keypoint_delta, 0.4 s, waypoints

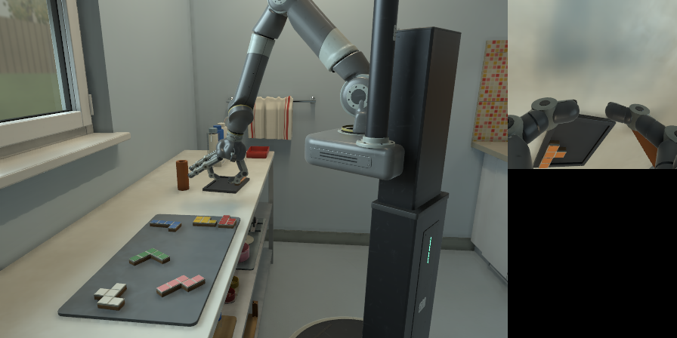R -122 396 1312, -27 95 15, -96 -25 -12, 29, tips 0 -27 158, 30 124 157, 0 25 161, -30 124 157. Camera 479, 0 26 97, 100 1 0

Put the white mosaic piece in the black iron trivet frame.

R469493365489500496488496467t500500500i500500500m500500500r500500500
